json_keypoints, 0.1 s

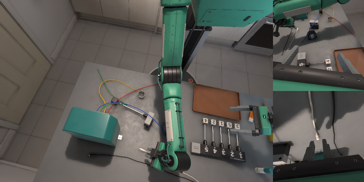R 649 -318 838, -18 -45 -87, 93 -37 0, 22. L 520 46 1008, -17 -79 -59, -90 37 -24, 110. Base. Camera 691 -404 1662, -42 3 -91, 0 100 3
{"right": {"points": [671.4, -263.3, 942.8, 629.8, -309.8, 838.2, 668.7, -325.5, 838.1]}, "left": {"points": [539.6, 140.6, 1079.0, 461.2, 69.3, 993.0, 578.2, 21.8, 1023.9]}, "base": [0.0, 0.0, 0.000]}

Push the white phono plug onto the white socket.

{"right": {"points": [665.8, -274.1, 920.3, 623.3, -320.1, 815.8, 662.1, -335.8, 815.2]}, "left": {"points": [539.8, 140.5, 1079.0, 461.4, 69.3, 992.9, 578.4, 21.8, 1023.8]}}
